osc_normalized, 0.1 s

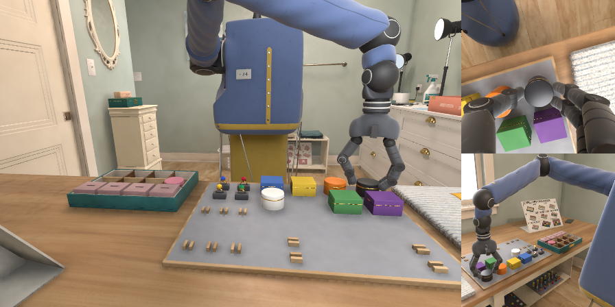R 572 324 813, 0 1 -100, 32 95 1, 50, tips 0 -37 177, 15 35 178, -15 35 178. Base. Camera 1246 64 1059, -95 -16 -26, -15 99 -2

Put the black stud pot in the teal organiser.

[0.001, 0.001, 0.050, 0.000, 0.000, 0.000, 0.58, 0.000, 0.053, -0.019, 0.000, -0.038, -0.011, 0.000, -0.033, -0.012, 0.000, 0.000, 0.000]
